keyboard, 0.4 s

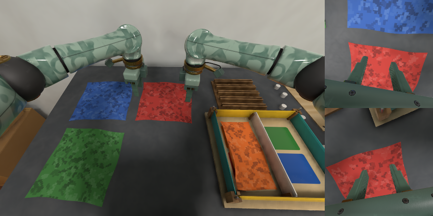R 108 417 399, 1 100 -2, -17 -1 -99, 46. L -103 416 429, 0 100 -1, 16 1 99, 46. Base. Head 0 52. Camera 517, 0 79 62, 100 0 0

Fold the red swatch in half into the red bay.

R> d16 f35 w35 q5 L> d8 f34 w20 q5
